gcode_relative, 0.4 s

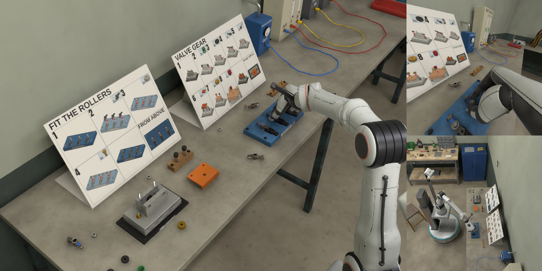R 654 -385 44, 42 13 -90, 39 -92 5, 5, tips 22 47 176, 22 83 179, 9 64 89, -15 61 79, -31 59 72. Base. Camera -51 740 1099, 51 -54 -67, -72 -69 0

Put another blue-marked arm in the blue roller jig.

G91 G1 X0.2 Y0.2 Z3.0 A0.0 B0.0 C0.0 S13.7
M100 (thumb) -0.2 -7.9 0.1
M100 (index) -1.2 10.1 -0.6
M100 (middle) 0.1 -1.4 3.5
M100 (ring) 0.4 -2.5 3.3
M100 (little) 0.3 -1.9 3.0
